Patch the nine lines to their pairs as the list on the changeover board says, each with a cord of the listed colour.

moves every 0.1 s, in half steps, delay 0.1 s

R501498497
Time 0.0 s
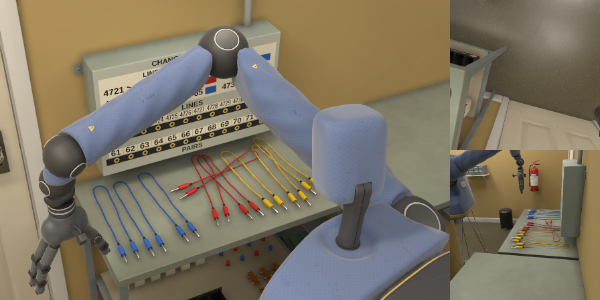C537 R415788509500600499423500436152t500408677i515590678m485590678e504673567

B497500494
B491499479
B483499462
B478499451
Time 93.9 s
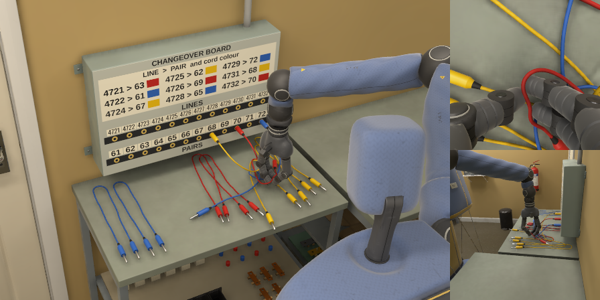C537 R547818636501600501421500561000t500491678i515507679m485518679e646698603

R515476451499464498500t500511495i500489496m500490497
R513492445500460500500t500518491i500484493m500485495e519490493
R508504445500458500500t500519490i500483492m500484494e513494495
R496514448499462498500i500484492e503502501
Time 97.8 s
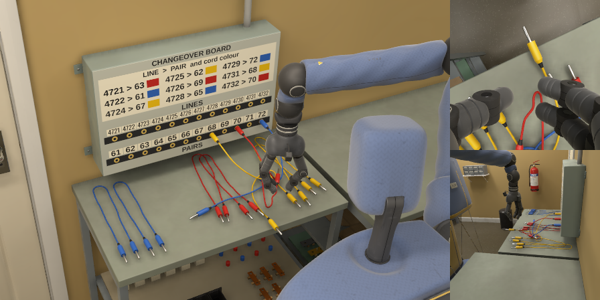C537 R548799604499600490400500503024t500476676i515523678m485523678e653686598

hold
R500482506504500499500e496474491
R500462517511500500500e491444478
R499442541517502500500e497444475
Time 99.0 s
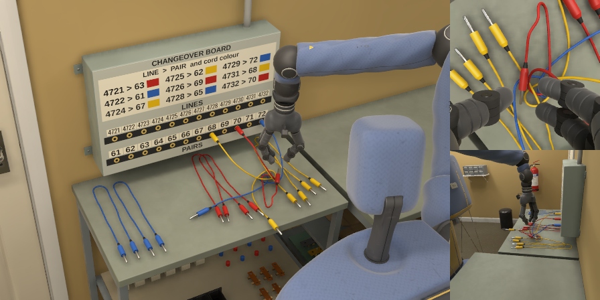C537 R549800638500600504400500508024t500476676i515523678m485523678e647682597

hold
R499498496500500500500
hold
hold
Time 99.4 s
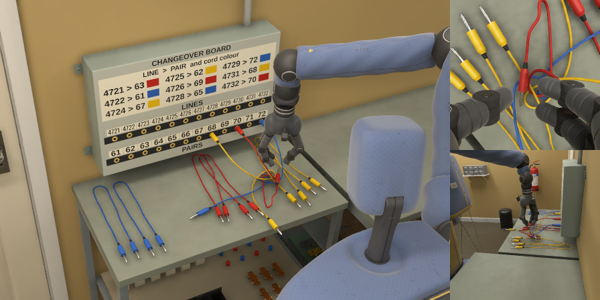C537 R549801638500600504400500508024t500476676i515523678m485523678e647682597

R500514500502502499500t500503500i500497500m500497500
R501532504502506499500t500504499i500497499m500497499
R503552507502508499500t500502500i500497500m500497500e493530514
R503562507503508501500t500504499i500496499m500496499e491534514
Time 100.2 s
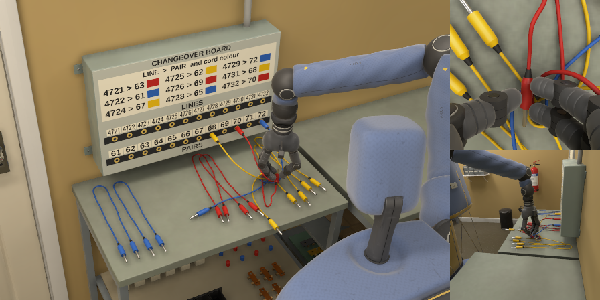C537 R550820640501600506401500514012t500483675i515517677m485517677e644692601

R499518498i500503501
R499516496
R499508496
R501500497i500501501
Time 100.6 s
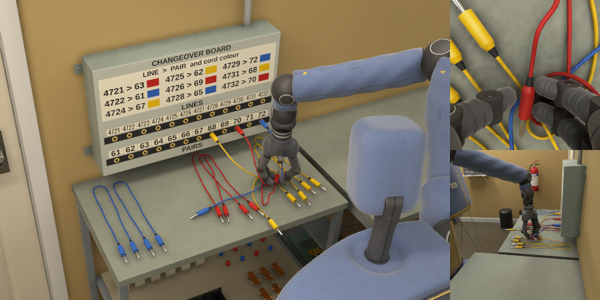C537 R550823640501600506401500514017t500479677i515519678m485519678e644694602

hold
Ri500501501
Ri500501500
R497498499
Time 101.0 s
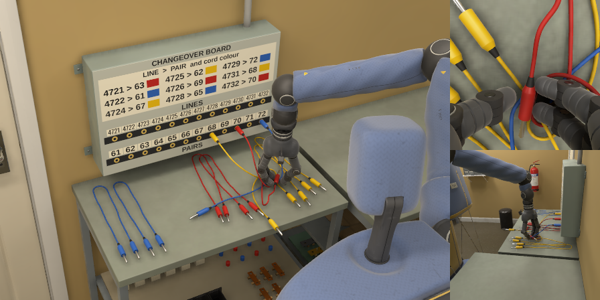C537 R550823640501600506401500514018t500479677i515520678m485519678e644694602

R496500501
R498502505
hold
R498500501
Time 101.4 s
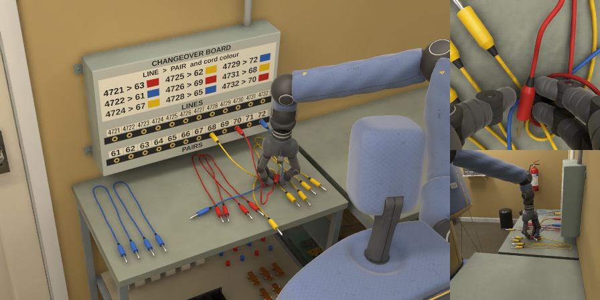C537 R550824641500600506401500514018t500479677i515519678m485519678e644694602

Rt500505500i500497501m500497501
Ri500496501m500496501
Rt500506500i500496500m500495500
Rt500506500i500494500m500494500
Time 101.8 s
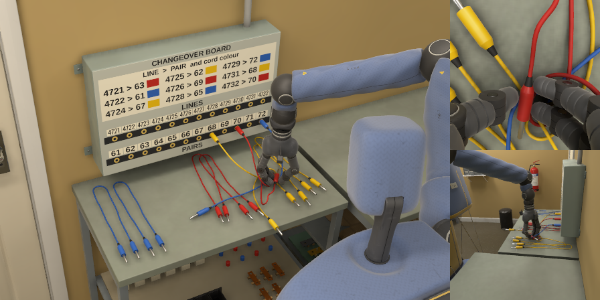C537 R549824641500600506401499514013t500482677i515517679m485517679e644694602

Rt500507499i500499499m500499499
Rt500506498i500496499m500495499
Rt500512495i500491497m500490496
Rt500517492i500486495m500485494
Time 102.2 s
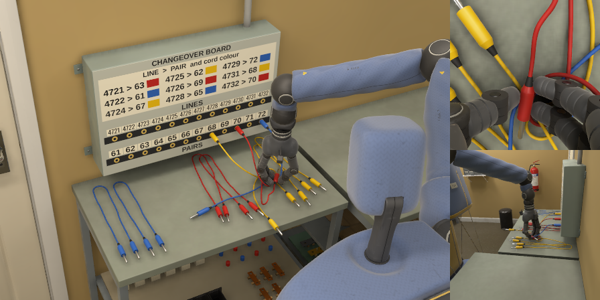C537 R549824641500600506401499514010t500484678i515517678m485517679e644694602

Rt500518492i500485495m500484494
hold
hold
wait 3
R501486497
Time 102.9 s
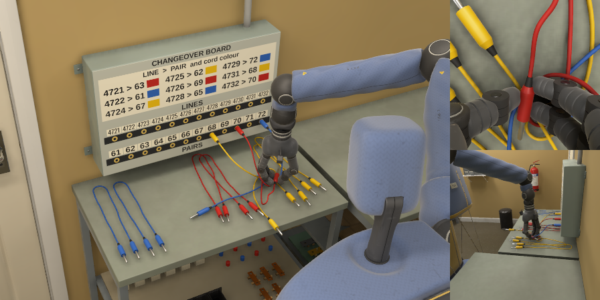C537 R549824641500600506401499514008t500485677i515516678m485516679e644694602

R501468497499500498500e499486496
R501442497497498499500e503470490
R503418497498494501500e509462486
R507398495500488500500e516454481
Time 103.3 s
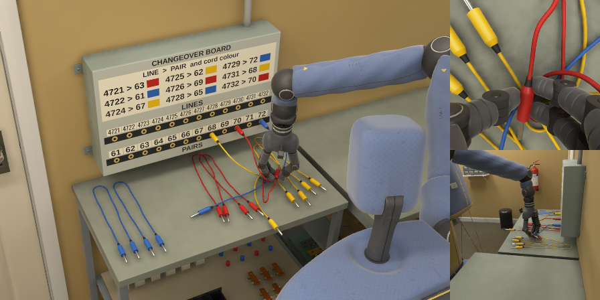C537 R550815641500600505401500513008t500485677i515516678m485515678e646688600

R508386499499480498500e515448477
R504382511499470498500e507446476
R500386528499460498500e493446477
R496394549499450498500e475448480
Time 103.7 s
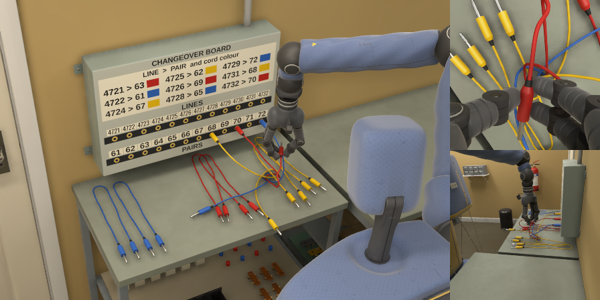C537 R551790643499600505400500494008t500485677i515516678m485515678e648675594

R488412567499444498500e458458487
R479446584499448498500e437478499
R474480592502456499500e425496511
R478504573502472499500
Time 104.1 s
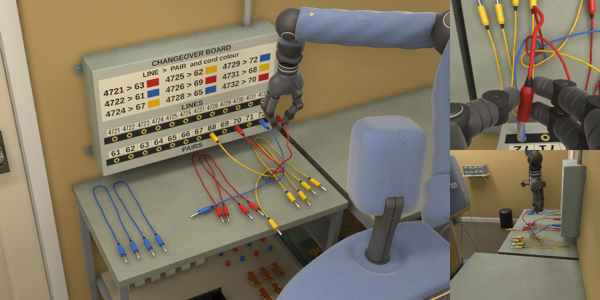C537 R548775660498600503410499456008t500485677i515516678m485515678e636668593

R484508547502488499500
R493506520
hold
hold
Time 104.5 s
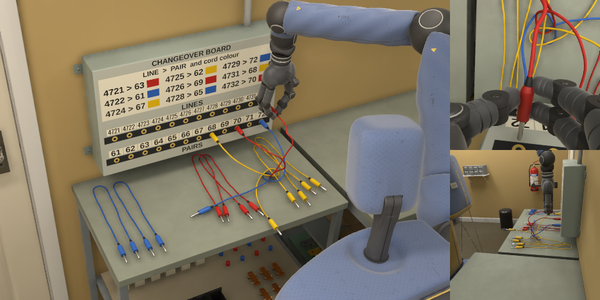C537 R546777669498600503415500448008t500485677i515516678m485515678e630670594

hold
hold
R497500497
hold
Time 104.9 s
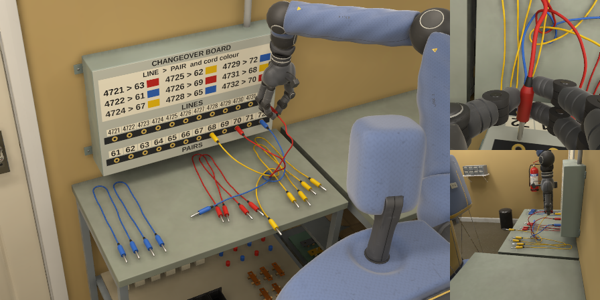C537 R546777669498600504415500448008t500485677i515516678m485515678e630670594

hold
R499496496
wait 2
R495496504
R492494512500498500500
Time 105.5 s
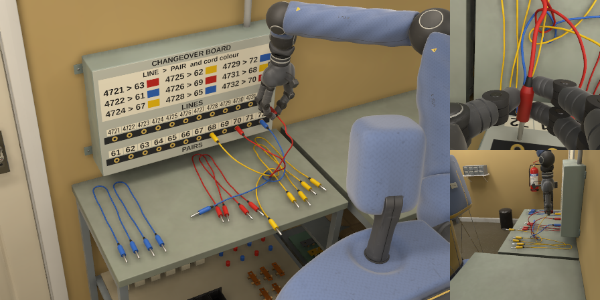C537 R545777669498600504415500448008t500485677i515516678m485515678e630670594

R491494514
R491496516
R491496516
R491496514
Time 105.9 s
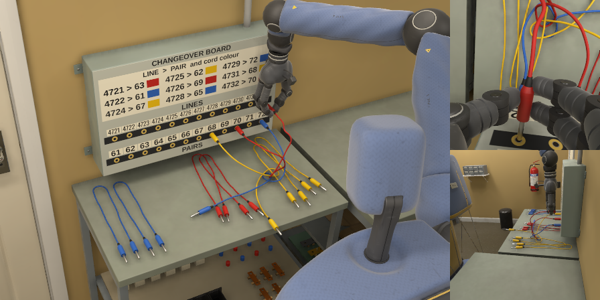C537 R543777674498600503415500447008t500485677i515516678m485515679e625671595

R489494515
R490494513
R493494509
hold
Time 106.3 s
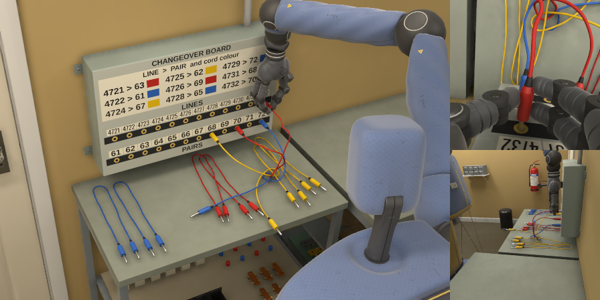C537 R542777677498600503415500447008t500485677i515516678m485515679e621672596

hold
R501498497505498502500t500513495i500490497m500489496
R501498493510498504500t500504498i500497499m500496499
R503498490511500506500t500499500i500501500m500501500
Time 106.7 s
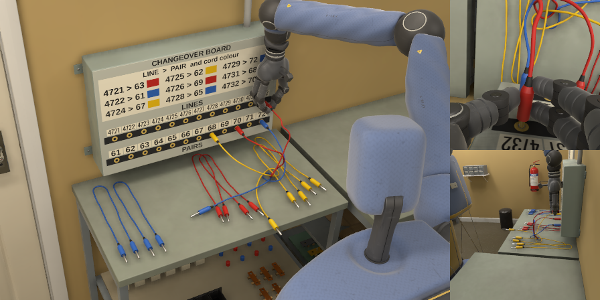C537 R542777677497600505416500446009t500485677i515516678m485515679e625672596

R502498488509500507500t500498500i500502500m500502500
Rt500497500i500503500m500503500
R500496494t500496500i500505500m500504500
Rt500496499i500502499m500503499
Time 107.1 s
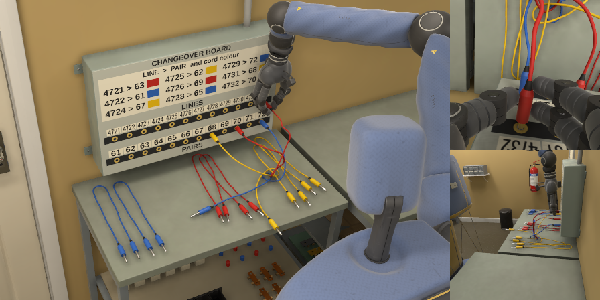C537 R542777676493599511416500446014t500481677i515518678m485518679e631672595

Rt500507499i500494500m500493499
R500496496t500507499i500495500m500493499
Rt500506500i500495500
Rt500499500i500494500m500499500
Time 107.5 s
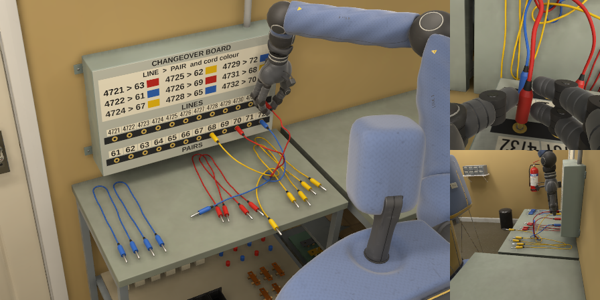C537 R542777676493599511416500446010t500483677i515516678m485516679e631672595

Rt500508496i500494497m500493497
Rt500524488i500483492m500481492
Rt500537479i500474487m500472486
Rt500539476i500471485m500469484
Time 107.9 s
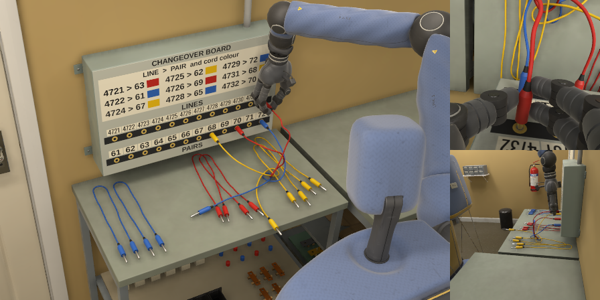C537 R542777676493599511416500446007t500484676i515513677m485514678e631672595

hold
Rt500537477
R497494499
R495494504e486502501
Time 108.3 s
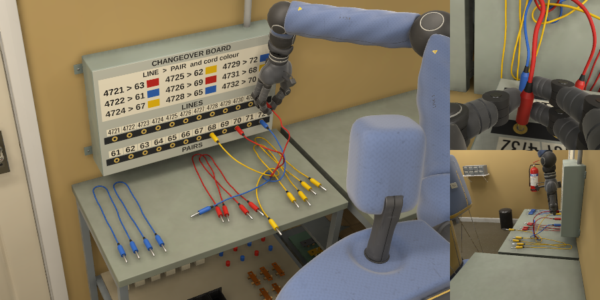C537 R542777676493599511416500446005t500486676i515513677m485515678e631672595

R491494510
R488494513
R488494518503500501500
R487494520
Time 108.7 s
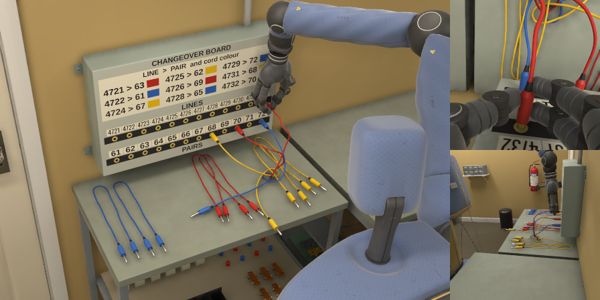C537 R542777676494599510416500446005t500486676i515513677m485515678e629672595

R487494520
hold
hold
hold
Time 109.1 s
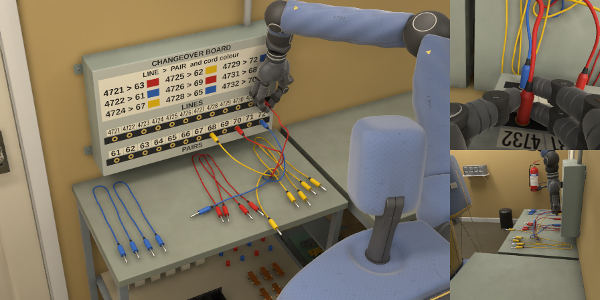C537 R541777679493599511416500446005t500486676i515513677m485515678e627673596

R494492502t500533480i500474487m500472486
R497492497t500519491i500486494m500484493
Rt500499499i500502499m500501499
Rt500492501i500508501m500506500
